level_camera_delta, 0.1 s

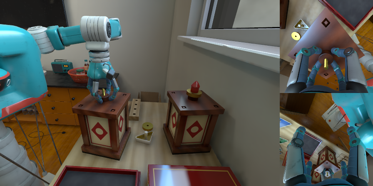R -376 85 254, 0 100 0, 25 0 97, 126, tips 0 -73 123, 72 0 123, 0 72 123, -72 0 123. L -122 216 413, 0 100 0, -22 0 -98, 37, tips 0 26 122, 25 0 122, 0 -25 122, -24 0 122. Base. Camera 427, 1 43 90, 100 -2 0

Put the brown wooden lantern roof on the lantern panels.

R500500500 L500501500500500500523t500511502i514500503m500489502r486500502
